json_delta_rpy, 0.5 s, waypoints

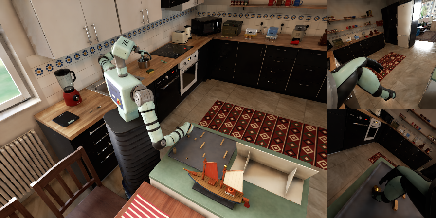R 343 -259 32, -8 19 -98, 93 37 0, 14, tips 13 21 104, 13 58 105, 5 36 62. L 402 403 479, 0 -57 -82, -100 0 0, 62, tips 13 -2 105, 20 -77 106, 5 -77 106. Base. Camera -430 -1172 1164, 42 69 -58, 82 -56 -7

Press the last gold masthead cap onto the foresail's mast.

{"right": {"position": {"x": -0.5, "y": 2.6, "z": -11.5}, "rotation": {"roll": -0.1, "pitch": -0.2, "yaw": 0.0}, "thumb": {"thumb_x": 0.2, "thumb_y": 0.2, "thumb_z": 0.0}, "index": {"index_x": 0.4, "index_y": 0.0, "index_z": 0.0}, "middle": {"middle_x": 0.0, "middle_y": 0.1, "middle_z": 0.2}}, "left": {"position": {"x": 0.1, "y": -0.1, "z": -0.1}, "grip": 0.78, "thumb": {"thumb_x": 0.1, "thumb_y": 0.5, "thumb_z": 0.5}, "index": {"index_x": 0.0, "index_y": -0.1, "index_z": 0.0}, "middle": {"middle_x": 0.0, "middle_y": -0.1, "middle_z": 0.0}}}
